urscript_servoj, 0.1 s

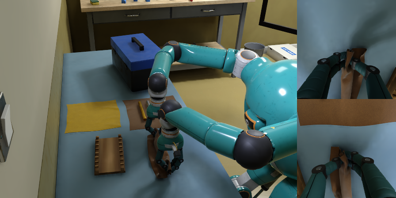R joints 117 55 -77 100 97 -89 -109, 513 -92 29, -2 0 -100, -100 0 2, 0, tips 0 -11 145, 12 1 147, -12 2 146. L joints 125 58 -87 101 -79 82 69, 514 105 30, -2 0 -100, 100 0 -2, 0, tips 0 10 146, 12 -4 147, -12 -4 147. Torso joints 337. Base. Camera 736 892 788, -16 -85 -51, -98 19 0
servoj([2.0497, 0.9628, -1.3363, 1.7432, 1.6868, -1.5486, -1.9088]) # right
rq_move(255) # right
set_thumb([0.000, -0.011, 0.145]) # right
set_index([0.012, 0.001, 0.147]) # right
set_middle([-0.012, 0.002, 0.146]) # right
servoj([2.1771, 1.0162, -1.5233, 1.7643, -1.3712, 1.4274, 1.2038]) # left
rq_move(255) # left
set_thumb([0.000, 0.010, 0.146]) # left
set_index([0.012, -0.004, 0.147]) # left
set_middle([-0.012, -0.004, 0.147]) # left
set_torso([0.337])
set_base([0.000, 0.000, 0.0000])

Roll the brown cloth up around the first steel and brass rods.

servoj([2.0594, 0.9644, -1.3283, 1.7466, 1.6963, -1.5603, -1.9028]) # right
set_thumb([0.000, 0.021, 0.125]) # right
set_index([0.012, -0.025, 0.131]) # right
set_middle([-0.012, -0.022, 0.131]) # right
servoj([2.1869, 1.0210, -1.5163, 1.7711, -1.3622, 1.4382, 1.2090]) # left
set_thumb([0.000, -0.024, 0.124]) # left
set_index([0.012, 0.023, 0.131]) # left
set_middle([-0.012, 0.023, 0.131]) # left
